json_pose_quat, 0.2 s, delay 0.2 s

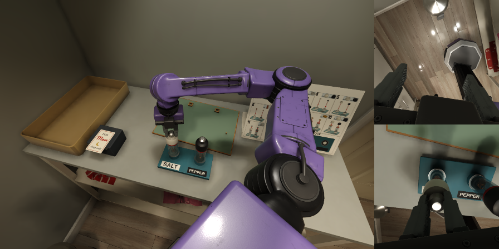R 426 -272 186, 0 0 -100, -63 -77 0, 24. L 364 434 458, 0 0 -100, 0 -100 0, 94. Base. Head -43 50. Camera 106 -53 681, 47 -45 -76, -69 -73 0
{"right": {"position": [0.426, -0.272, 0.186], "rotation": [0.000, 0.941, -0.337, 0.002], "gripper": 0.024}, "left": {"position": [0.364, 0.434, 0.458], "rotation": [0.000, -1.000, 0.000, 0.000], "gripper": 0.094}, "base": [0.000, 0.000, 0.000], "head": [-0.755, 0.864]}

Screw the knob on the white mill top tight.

{"right": {"position": [0.425, -0.271, 0.186], "rotation": [-0.003, 0.620, -0.785, 0.002], "gripper": 0.014}}
